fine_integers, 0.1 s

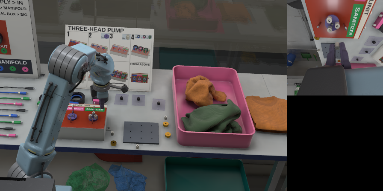R 462 -197 138, 0 -1 -100, 97 26 0, 11. Camera -809 -322 1177, 79 -3 -61, 1 -100 5
46169,-19657,13788,19047,24886,-37,1091

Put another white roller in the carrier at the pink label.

45059,-12649,13888,19097,24933,-21,12
